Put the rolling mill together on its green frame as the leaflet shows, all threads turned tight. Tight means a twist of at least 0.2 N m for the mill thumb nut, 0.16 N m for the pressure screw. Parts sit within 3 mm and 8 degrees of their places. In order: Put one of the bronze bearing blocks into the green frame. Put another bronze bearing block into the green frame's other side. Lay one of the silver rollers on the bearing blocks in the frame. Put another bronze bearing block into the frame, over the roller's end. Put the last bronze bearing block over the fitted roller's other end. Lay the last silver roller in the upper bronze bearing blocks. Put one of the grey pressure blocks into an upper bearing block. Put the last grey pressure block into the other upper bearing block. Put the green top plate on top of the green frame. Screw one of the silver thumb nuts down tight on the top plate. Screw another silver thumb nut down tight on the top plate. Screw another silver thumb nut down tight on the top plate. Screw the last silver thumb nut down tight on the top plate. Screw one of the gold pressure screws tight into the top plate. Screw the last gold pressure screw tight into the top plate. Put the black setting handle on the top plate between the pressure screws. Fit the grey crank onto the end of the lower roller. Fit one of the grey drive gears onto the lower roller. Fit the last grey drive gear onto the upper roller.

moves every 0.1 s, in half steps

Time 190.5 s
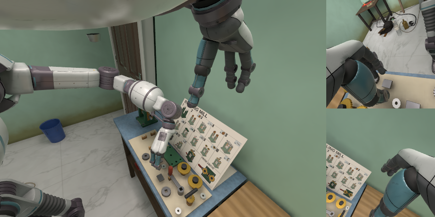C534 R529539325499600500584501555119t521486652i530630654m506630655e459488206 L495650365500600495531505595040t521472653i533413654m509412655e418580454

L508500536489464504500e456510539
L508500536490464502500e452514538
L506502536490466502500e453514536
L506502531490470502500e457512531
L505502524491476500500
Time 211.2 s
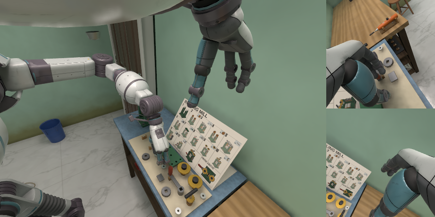C534 R529538325500600499584501555119t521486652i530630654m506630655e458487206 L493646364494599509451489586040t521472653i534413654m509412654e412566464

L510528443501500498500
L507514470
L501506487
hold
hold
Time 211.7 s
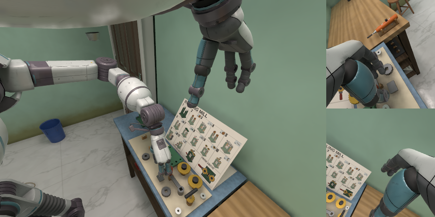C534 R529538325500600500584501555119t521486652i530630654m506630655e458487206 L494650356495599510451489586040t521472653i534413654m509412654e417569459

hold
L500522500
L499544502500502500500e500522496
L499562502e499532493
L501560503e499532493
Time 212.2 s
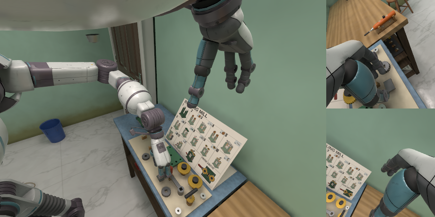C534 R529539325499600500584501555119t521486652i530630654m506630655e459487206 L494657356495599509452489587040t521472653i534413654m509412654e416573458

L502554501498500499500e499532493
L500546500e498526495
L499532502
L499520502
L494510508
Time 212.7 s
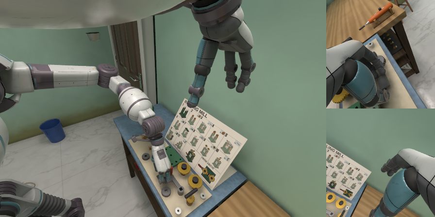C534 R529538325500600500584501555119t521486652i530630654m506630655e458487206 L494667356495599509452490587040t521472653i534413654m509412654e416579457

L492504514
L489504519i500499501
L488506521
L493506516
L495506511i499502500m501502501
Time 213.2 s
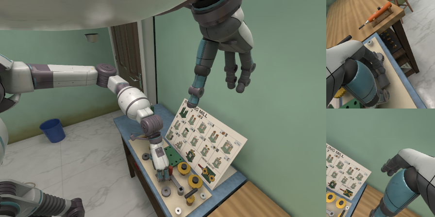C534 R529538325499600500584501555119t521486652i530630654m506630655e459487206 L493667359496600508451491587042t521472653i534410655m509410654e413579460

hold
Li499504499m501503500
hold
L498496504i500504499m500504499
L498474504
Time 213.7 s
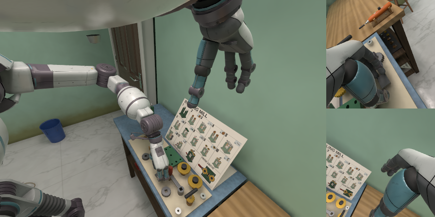C534 R529539325499600500584501555119t521486652i530630654m506630655e459487206 L492667360495600508451491587039t521472653i533413654m510413655e413579460

L499454502502506501500
L500444500500518500500i500499500m499500500e507466503
L500460500497530501500m500498500
L502476501497536503500m500498500
L502490501497540503500
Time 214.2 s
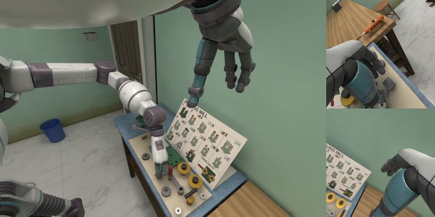C534 R529538325500600500584501555119t521486652i530630654m506630655e458487206 L492657360497600508470492595039t521472653i533413654m509412654e414575461

L502494501497540503500
L502492501497540503500
L502494501497540503500
L502492501495542502500e520510476
L502494501497542503500
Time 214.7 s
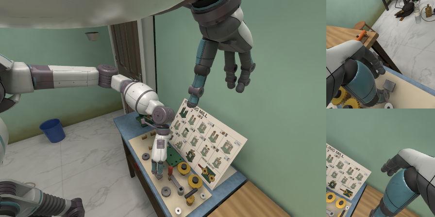C534 R529538325500600500584501555119t521486652i530630654m506630655e458487206 L493655360498600504506496600040t521472653i533413654m509412654e417579456

L502492501497540503500
L501496498497540503500
L502494501497540501500
L503494499497540501500
L503492499497540501500e530494467
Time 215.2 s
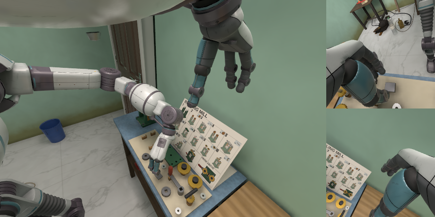C534 R529538325500600499584501555119t521486652i530630654m506630655e458487206 L493653360498600501540499592040t521472653i533413654m509412654e422581449

L502494501497540503500e530492467
L504492502497540503500
L502494501497540503500
L503494499499542502500
L503494499499542502500
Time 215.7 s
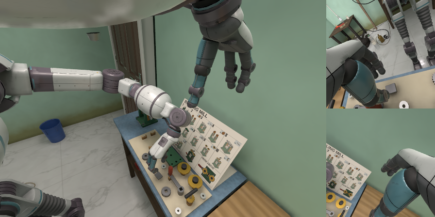C534 R529538325500600499584501555119t521486652i530630654m506630655e458487206 L494651360497600498570503572040t521472653i533413654m509412654e429580441

L501494498499540502500e528488467
L500494500497536501500
L502494501497530501500
L503494499499524502500
L502498501500514500500
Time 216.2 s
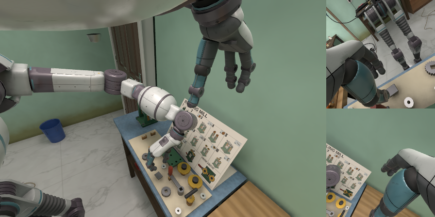C534 R529538325500600499584501555119t521486652i530630654m506630655e459488206 L494650360495600497586506550040t521472653i533413654m509412654e434578434

hold
hold
L498500499502500501500
hold
L501502498
L500518496500494500500
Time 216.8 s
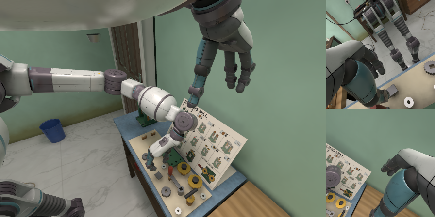C534 R529538325499600500584501555119t521486652i530630654m506630655e459488206 L494650360496600497587505549040t521472653i533413654m509412654e435578434

L497538492500486500500e491518500
L495560491500480500500e488530501
L496568489500478500500e487536501
L495572491500484500500e488542497
L498560495e492532494
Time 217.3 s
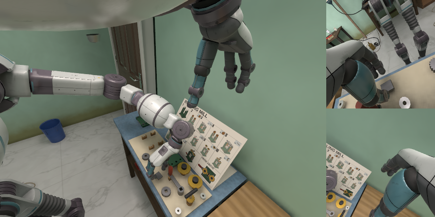C534 R529539325499600499584501555119t521486652i530630654m506630655e459488206 L493664358495600497579505561040t521472653i533413654m509412654e432586433

L499542497
L496532498
hold
L500506500
hold
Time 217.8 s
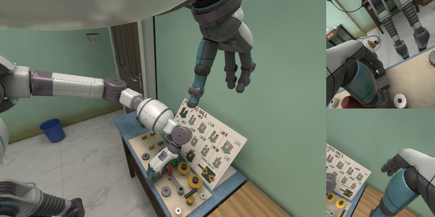C534 R529538325500600500584501555119t521486652i530630654m506630655e458487206 L493671358496600497579505562040t521472653i533413654m509412654e432589432

hold
hold
Lt500496500i500502500m500503500
Lt500494500i500504500m500505500
hold
Lt500495500i500504500m500505500
